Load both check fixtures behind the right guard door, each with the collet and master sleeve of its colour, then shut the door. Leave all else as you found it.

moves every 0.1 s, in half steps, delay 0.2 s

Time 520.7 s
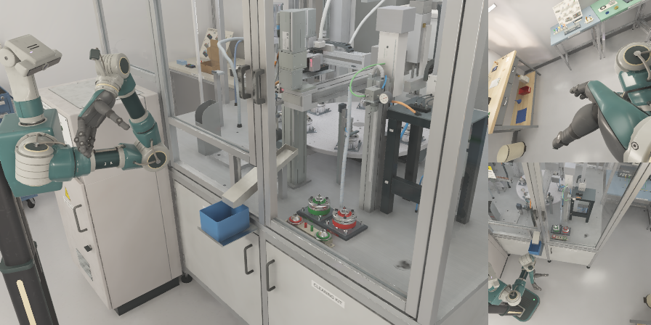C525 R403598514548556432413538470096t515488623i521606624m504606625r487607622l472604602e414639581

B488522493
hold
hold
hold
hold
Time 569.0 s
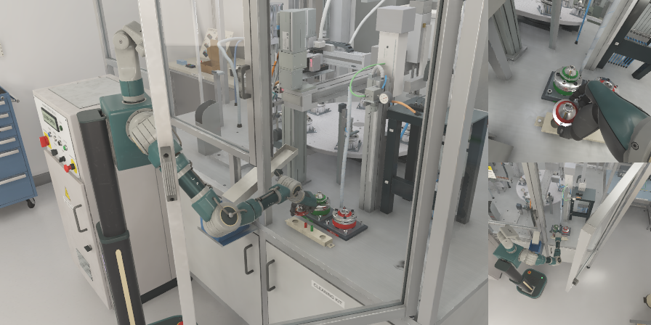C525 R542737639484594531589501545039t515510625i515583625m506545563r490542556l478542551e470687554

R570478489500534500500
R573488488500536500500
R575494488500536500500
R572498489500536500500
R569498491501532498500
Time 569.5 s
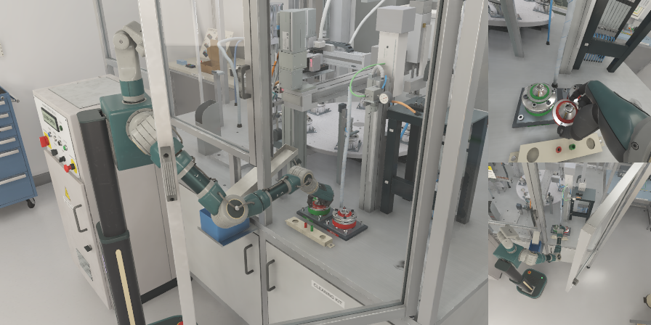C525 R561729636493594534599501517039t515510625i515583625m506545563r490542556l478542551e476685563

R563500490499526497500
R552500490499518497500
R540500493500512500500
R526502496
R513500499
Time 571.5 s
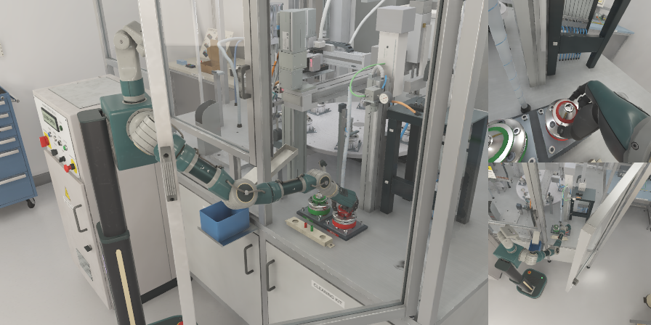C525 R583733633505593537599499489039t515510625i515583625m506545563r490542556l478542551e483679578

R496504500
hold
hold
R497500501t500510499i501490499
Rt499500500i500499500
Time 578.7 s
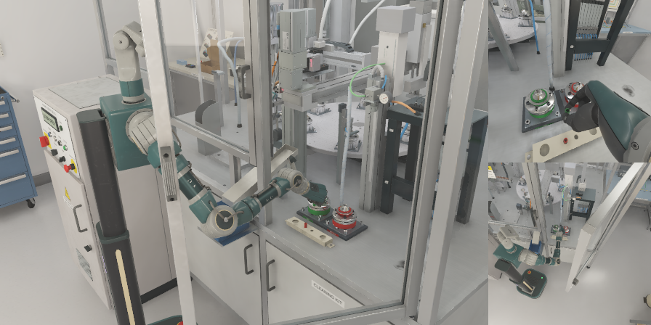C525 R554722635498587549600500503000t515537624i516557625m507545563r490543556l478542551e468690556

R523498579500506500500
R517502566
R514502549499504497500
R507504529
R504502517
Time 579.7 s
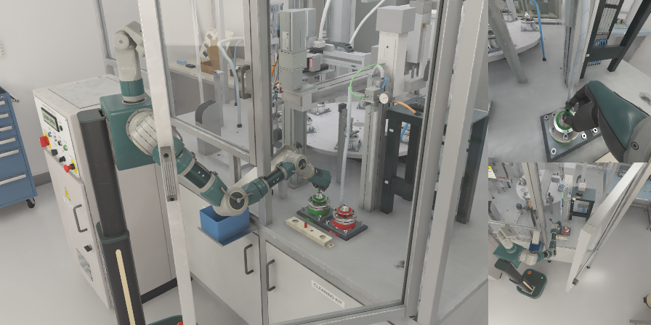C525 R562721659501588548600500498000t515537624i516557625m507545563r490543556l478542551e475687580

hold
R498500504
R500504504502500501500
R498508504
R497508501
R497508501
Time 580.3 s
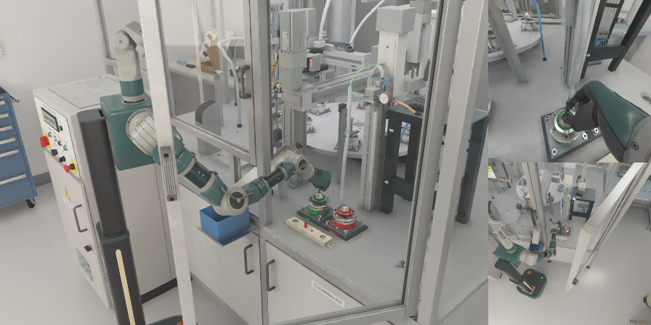C525 R562722660501587549600500498000t516537624i516557625m507545563r490543556l478542551e475687581

R497508501
R497510501
R496510500
R496510500
R497508501
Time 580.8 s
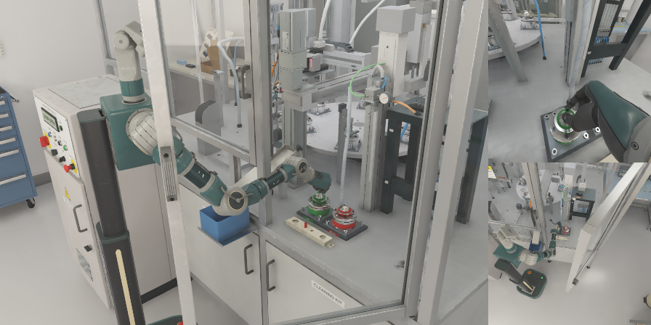C525 R562725660501587549600500498000t516537624i516557625m507545563r490543556l478542551e475687581

R497508501
R497506501
hold
hold
Rt501508497i501492497
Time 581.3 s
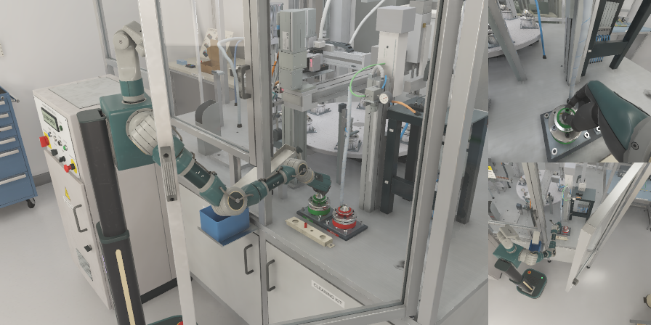C525 R562727660501587549600500498000t516537624i516557625m507545563r490543556l478542551e474688582

R497502501t499500500i500499500
Rt500499500i500501500
Rt500499500i500502500
Rt500498500i500502500
Rt500498500i499503500
Rt500491500i499509500m500500502r500500503l500499503
Rm500499507r500499503
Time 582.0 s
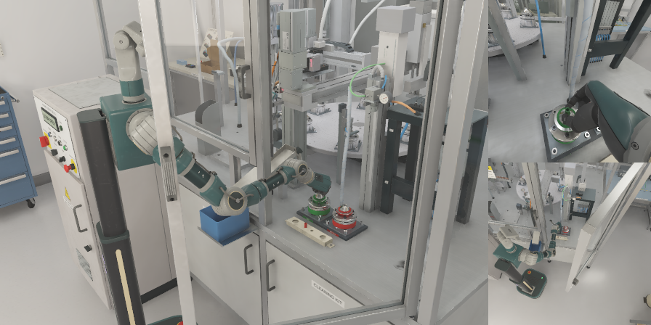C525 R562727660501587549600501498003t515534624i516560625m507545563r490543556l478542551e474688582

Rt500493500m500500505r500498507l501498506
Rm500500502r500499504l501499503
Ri500501500m499500502
Rm499501503r500500502l500500502
Rm500501503
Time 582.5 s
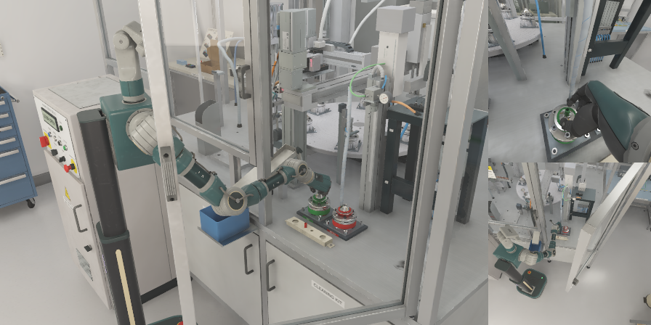C525 R562727660501587549600500498017t515525624i515569625m507544569r490541562l479540556e474688582

Rm500500502r500500502
Rm500500502r500500502l500500502
R497496501
R497492501m500500502
R497486501r500499501
R492478492m500499501l501500500e506494485
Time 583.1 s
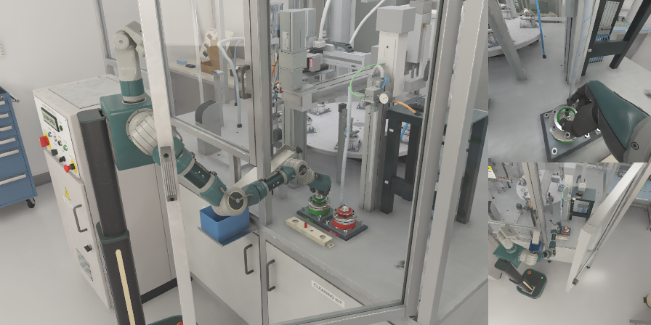C525 R562727660501587549600500498018t515524624i515569625m506544573r490541565l478539559e474688582

R486472481500498500500
R475474461500496500500
R463480443500492500500
R456494429502490501500
R453514421503490499500
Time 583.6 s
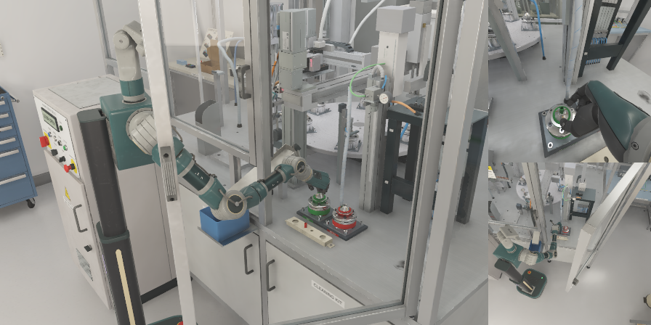C525 R559721654500587549600500499017t515524624i515569625m506543574r490540566l479539559e474688576

R454536424503490499500
R458554430502490501500
R466566442502492501500
R475572457502494501500
R481568472
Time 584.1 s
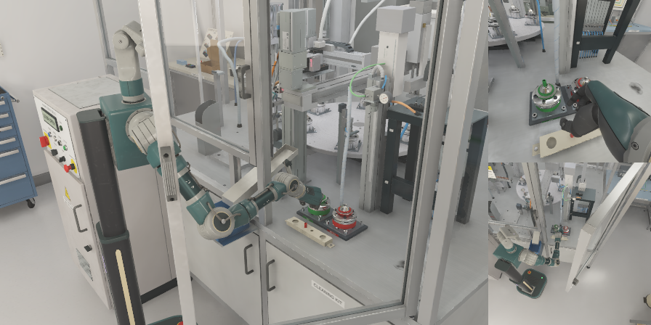C525 R548729635495586550600501508017t515524624i515569625m506543574r490540566l479539559e464691554

R489558485
R493542495
R496526498
R496514500
R497506501
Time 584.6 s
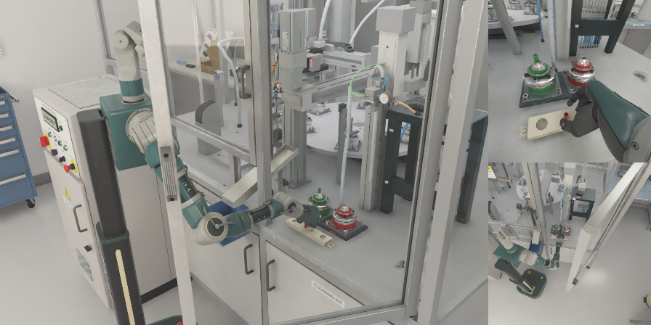C525 R545744629494586551599501510017t515524624i515569625m506543574r490540566l479539559e459693550

hold
hold
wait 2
R497504501t500505500i500496500
R496510500t500510500i500490500
Rt499511500i500489500
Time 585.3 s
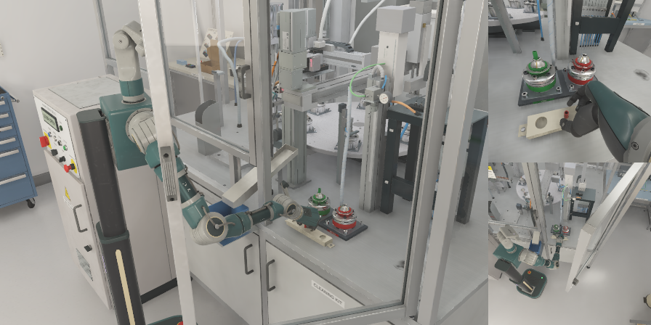C525 R545746629494586551599501510017t515525624i516569625m506543574r490540566l479539559e459693550

R497502501t500501500i500498500
Rt501507498i501493498m500500499r500501498l500500499
Rt500503500i500497500m500500501r500501500l500499500
Rt500503499i500496499m500500499
Rt501508497i502490496m500500497r500500498l500500498
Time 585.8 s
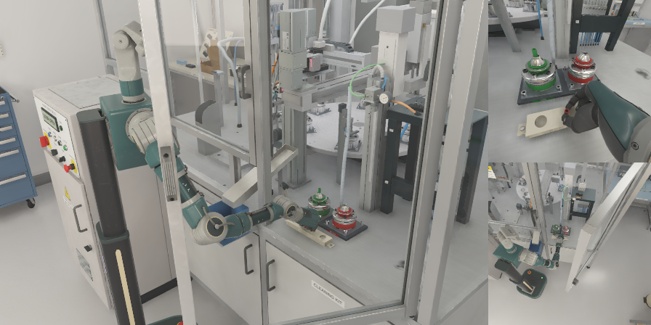C525 R544747629494586551599501510001t515535624i516558625m506543574r490540565l479539559e459694551

Rt502515494i503484493l501500497
Rt502516494i503486494m500500497r500500497
Rm500500497r500500497l501501497
Rm500500497r500500497
R497494501m500500497r500500497l500500498
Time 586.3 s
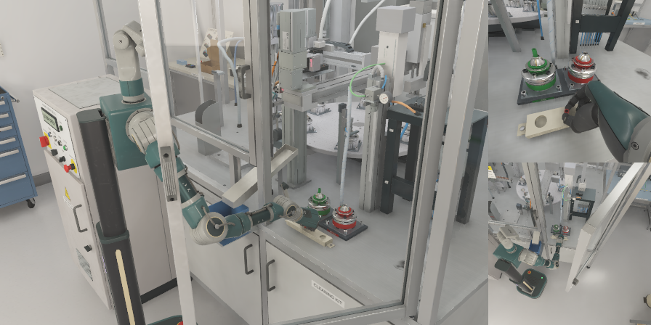C525 R544747629494586551599501510000t515536623i517556624m506544570r490541563l479539556e459694551

R497486501m500500497r500500497l500500498
R497474501
R501462503m500500497r500501497l500501498
R510446502
R519434502500502500500
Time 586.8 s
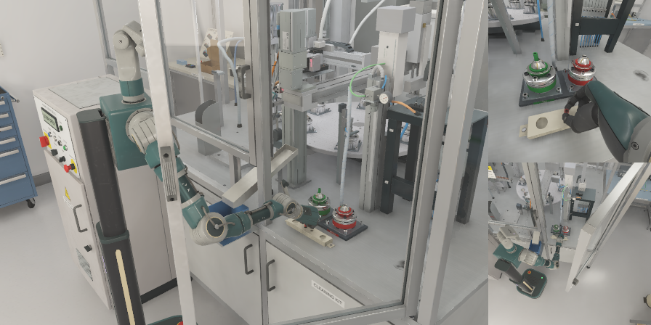C525 R544744629494586551599501510000t515536623i518557624m506544566r490541558l479540553e459693550

R529426504m500501498r499501499l500501499
R537424505500504500500
R548432505500506500500
R556446507500506500500e547474522
R569464508500508500500e551474533
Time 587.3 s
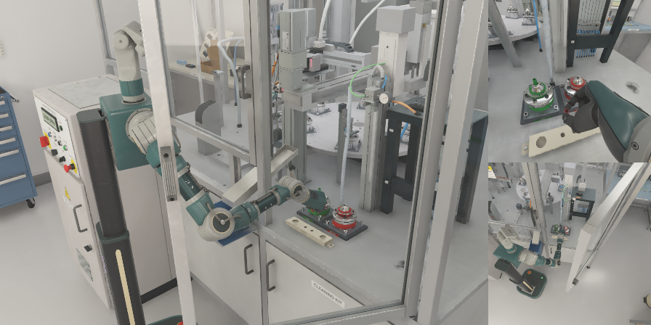C525 R552726630495586551600501508000t515536623i518557624m506545563r490542556l478541551e465690550

R579480508501510498500e550474545
R581492509501510498500t503515495r500501499
R577498509500508500500
R562502507500506500500
R548504505499504497500
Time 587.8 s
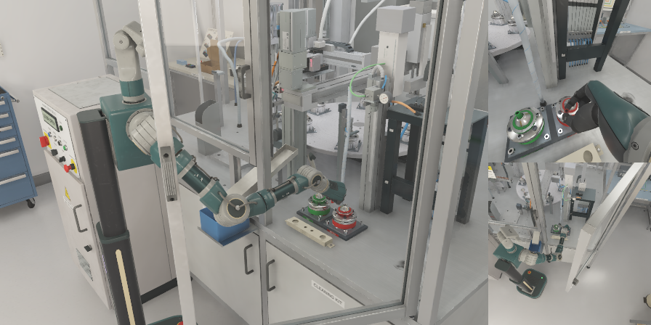C525 R572720632499586552600501500000t516536623i518557624m506545562r490542556l478541551e477683560

R529504504
R514502502
R504500502500502500500
hold
hold
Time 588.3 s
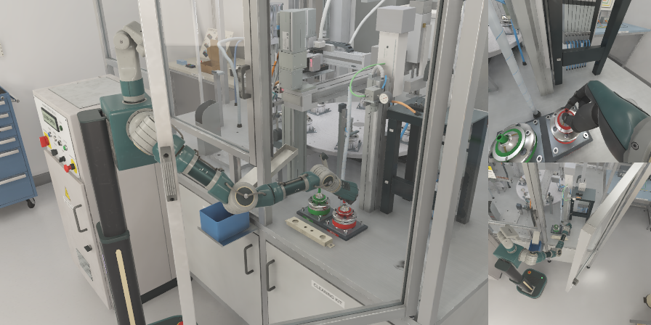C525 R582722633500586552600501498000t516537623i518557624m506545562r490543556l478541551e484678569

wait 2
R498500499
R499502497
R499504497t504515495
R498506499
R497508501
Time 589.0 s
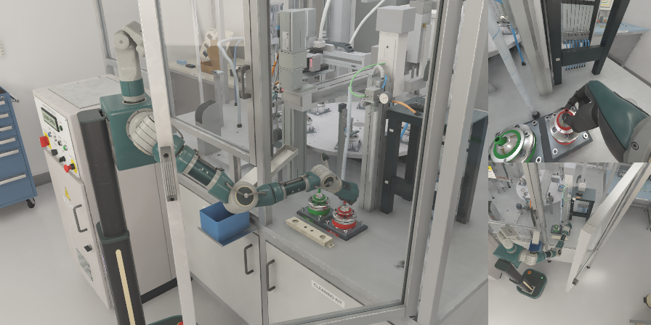C525 R583722633501586552600501498000t516537623i518557624m506545562r490543556l478541551e484677570

R497508503
R497508501
R497508501
R497508501
R495508502
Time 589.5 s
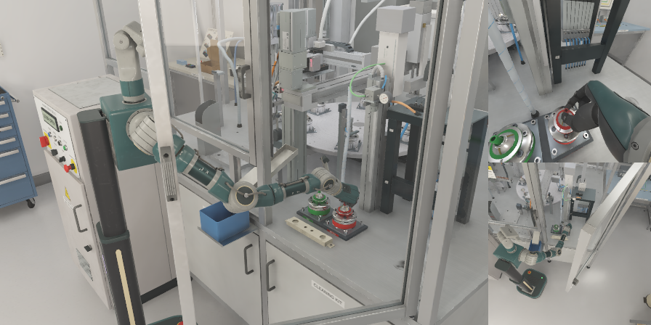C525 R583725632500586552600501498000t517536624i518557624m506545562r490543556l478541551e484678570

R496508500
R497510501
R497506501
hold
hold
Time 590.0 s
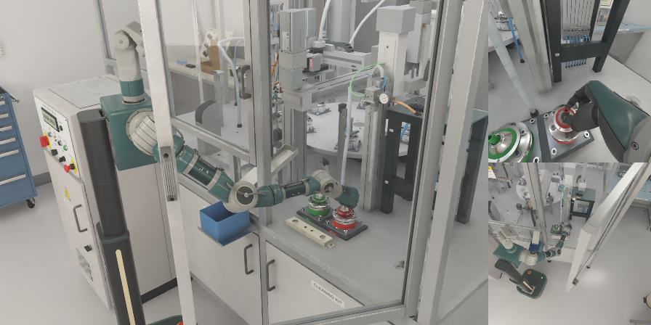C525 R583727633501586552600501498000t518536624i518557624m506545562r490543556l478541551e484678571

hold
Rt500508498i500493498
Rt499500500i500500501
Rt500499500i500501500
Rt500499500i500501500
Rt500498500i500502499
Rt500498500i500502500
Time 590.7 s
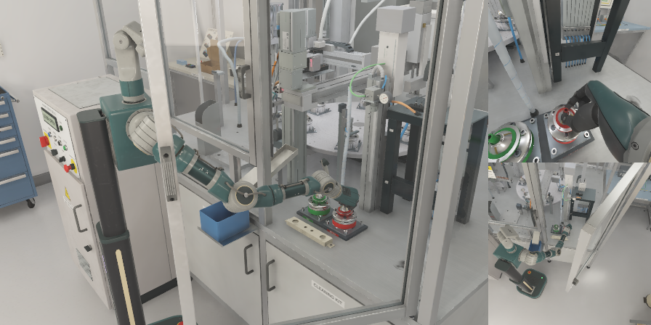C525 R583728632500586552600501498002t517535624i517558625m506545562r490543556l478541551e484678571

Rt499489500i499509500m500499504r500499504l500500502
Ri499510500m500499506r500499503l500499503
Rt498492500i498508500m500500507r500498506l501498506
Rm500500506r500499504
Ri499502500m500500505l500500503
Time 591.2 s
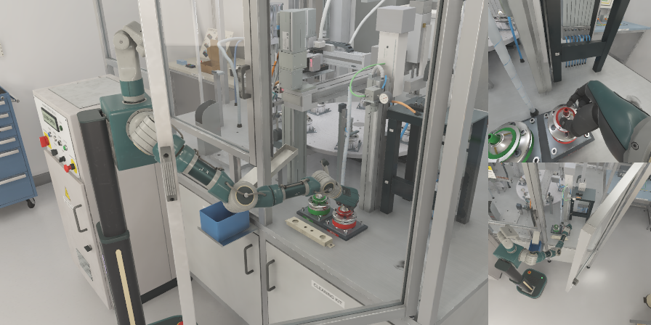C525 R583728633500586552600501498016t516525624i516568625m506544567r490542559l478541553e484678571

Rm500500502r500500502l500500502
Rm500500502r500500502
R497496501r500500502l500500502
Rr500500502
Rl501500501
R496492500
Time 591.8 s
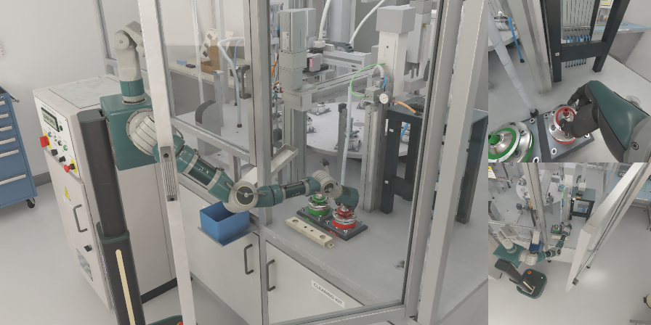C525 R583727633501586552600501498020t515523624i515571625m506543573r490541564l478539559e484678571

R496486500
R492474499m500500501
R484462497
R471450492
R454444485
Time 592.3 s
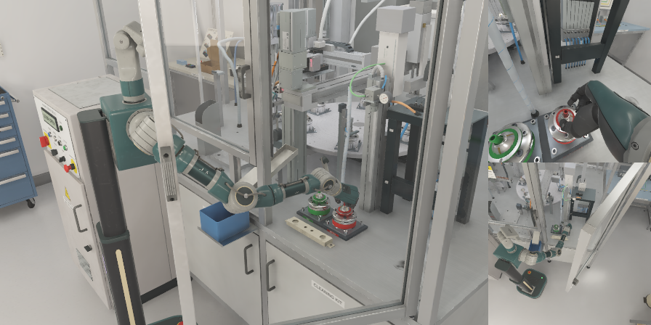C525 R582724632501586552600501498020t515522624i515571625m507543574r490541566l479539560e484678570

R435444479498498499500
R422446473497496501500
R419450472
R426456475e471502435
R441466481500498500500
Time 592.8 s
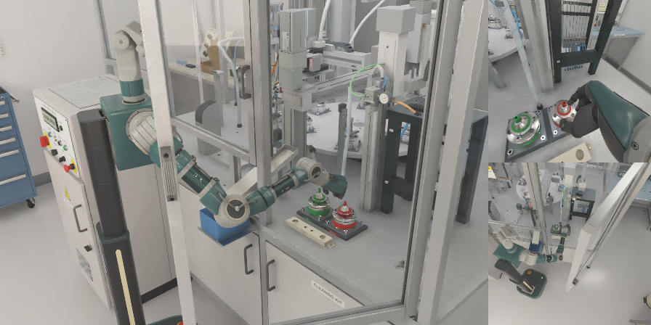C525 R568710627501586550600500498020t515523624i515571625m507543574r490541566l479539560e477682557

R459478489
R476488494
R490494498
hold
R496498500
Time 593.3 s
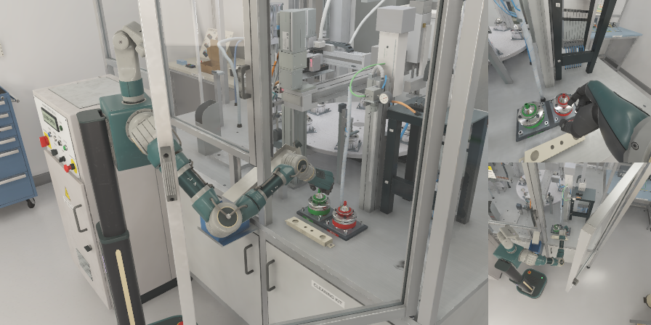C525 R557704623501586550600500499020t515523624i515571625m507543574r490541566l479539560e472682545

hold
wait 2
B497500497
B488500487
B476500472
B463501457
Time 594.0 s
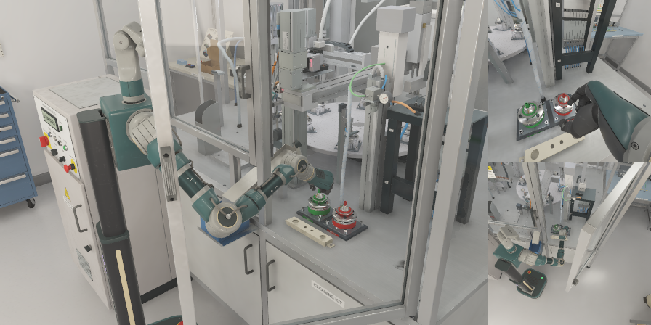C525 R557704622500586550600501499020t515523624i515571625m507543574r490541566l479539560e471682545

B451502444
B443503435
B438503429
B436503427
B437503428
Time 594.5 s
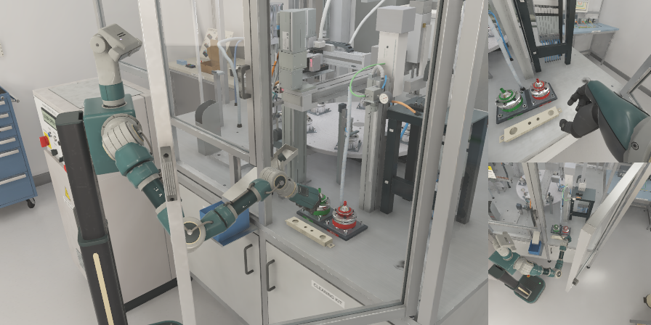C525 R538703587508586550598500483020t515523624i515571625m507543574r490541566l479539560e441682524

B441503432
B447503438
B455502448
B466501461
B478501475
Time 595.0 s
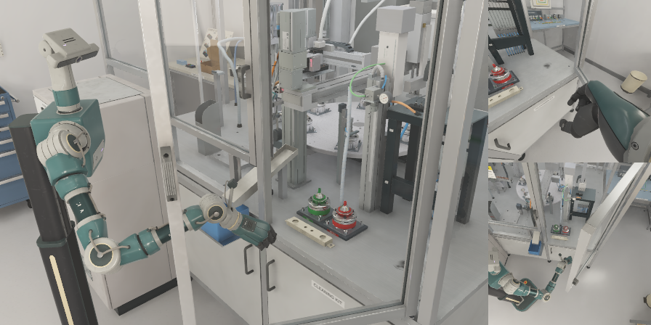C525 R498703540521586546591500458020t515523624i515571625m507543574r490541566l479539560e389682505

R504502502 B491500489
hold
hold
hold
hold
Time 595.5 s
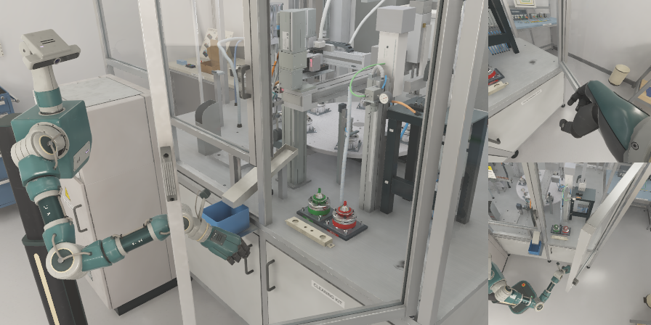C525 R482703528525586544587500451020t515523624i515571625m507543574r490541566l479539560e370682501

R492494503498500499500
hold
R499500502
hold
hold
